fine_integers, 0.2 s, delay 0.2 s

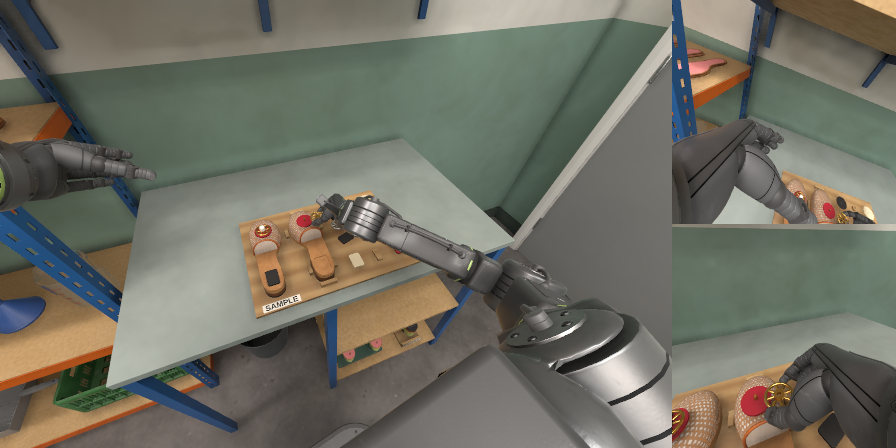R 559 -226 94, 49 49 -72, 71 -70 0, 19, tips 12 17 105, 13 61 106, 5 37 57, -8 35 51, -18 34 46. L 515 53 359, 19 -82 -55, -92 -34 18, 81, tips 13 10 103, 18 -89 104, 3 -89 105, -11 -90 102, -24 -88 86. Camera 124 -39 562, 60 -33 -73, -48 -88 0
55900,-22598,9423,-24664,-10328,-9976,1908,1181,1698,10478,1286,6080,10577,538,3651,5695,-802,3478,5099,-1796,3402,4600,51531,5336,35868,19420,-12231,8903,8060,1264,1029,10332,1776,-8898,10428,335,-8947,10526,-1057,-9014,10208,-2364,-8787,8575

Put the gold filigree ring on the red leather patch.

57717,-20795,9190,-24730,-10224,-9991,430,1197,2305,10389,1354,5413,10475,535,3652,5730,-808,3491,5091,-1774,3401,4588,51542,5339,35865,19420,-12226,8914,8060,1264,1029,10332,1775,-8898,10428,335,-8947,10526,-1057,-9014,10208,-2364,-8787,8575
